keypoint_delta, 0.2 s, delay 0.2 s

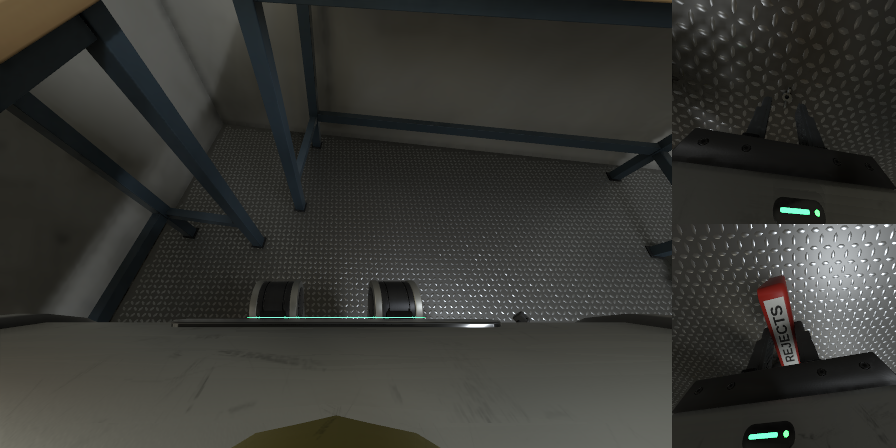R 366 692 -5, 0 100 0, 82 1 -58, 29. L -375 791 -23, 0 100 0, -73 0 69, 34. Base. Head 0 62. Camera 877, 0 88 47, 100 0 0

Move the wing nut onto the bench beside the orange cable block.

R500500501524500483476500517 B500500461
